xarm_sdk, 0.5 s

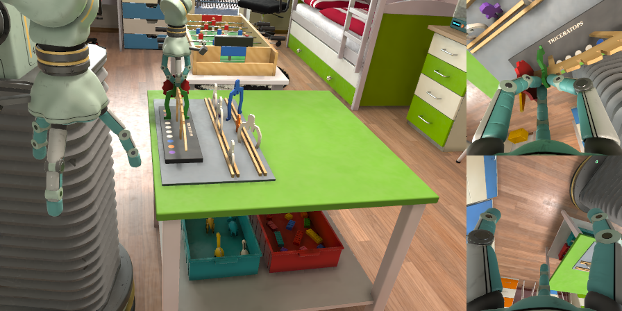R 335 -455 318, 0 0 -100, 0 100 0, 142, tips 0 -82 147, 71 41 147, -71 41 147. L 368 339 158, 3 0 -100, 24 -97 1, 9, tips 0 14 145, 8 -9 144, -8 -9 143. Base. Camera 538 -943 650, 2 86 -51, 100 2 9
right.set_servo_cartesian([335.2, -455.1, 317.9, 179.9, -0.1, -180.0])
right.set_gripper_position(850)
right.move_thumb(0.0, -81.8, 146.7)
right.move_index(70.7, 40.8, 146.7)
right.move_middle(-70.7, 40.8, 146.7)
left.set_servo_cartesian([368.2, 338.6, 158.2, 179.5, -1.7, 13.9])
left.set_gripper_position(56)
left.move_thumb(0.0, 13.8, 144.7)
left.move_index(8.1, -9.1, 143.8)
left.move_middle(-7.9, -9.3, 143.3)
base.move(0.0, 0.0, 0.0)

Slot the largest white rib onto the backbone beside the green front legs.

right.set_servo_cartesian([335.1, -455.1, 317.7, 179.9, 0.0, -180.0])
left.set_servo_cartesian([380.5, 335.4, 200.9, 179.5, -1.6, 25.6])
left.set_gripper_position(147)
left.move_thumb(0.0, 20.7, 145.7)
left.move_index(17.1, -10.5, 145.9)
left.move_middle(-16.8, -10.5, 145.8)
base.move(-0.1, 0.2, 0.0)
